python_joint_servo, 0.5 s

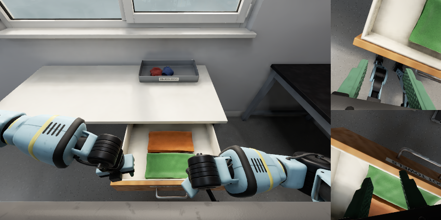R joints 67 32 -85 131 44 -106 56, 285 -117 824, 11 -11 -99, -60 78 -15, 42. L joints 104 40 -119 129 -114 69 -75, 312 164 830, -1 1 -100, 17 -99 -1, 55. Torso joints 463. Base. Head 0 48. Camera 156 0 1378, 67 0 -74, 0 -100 0
right.servo_j([1.163, 0.554, -1.492, 2.292, 0.771, -1.845, 0.971])
right.gripper.move(0.042)
left.servo_j([1.816, 0.695, -2.070, 2.259, -1.996, 1.208, -1.309])
left.gripper.move(0.055)
torso.move(0.463)
base.move(0.000, 0.000, 0.000)
head.move(0.000, 0.837)

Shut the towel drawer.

right.servo_j([1.351, 0.396, -1.834, 2.309, 0.680, -1.853, 0.970])
right.gripper.move(0.036)
head.move(0.000, 0.836)
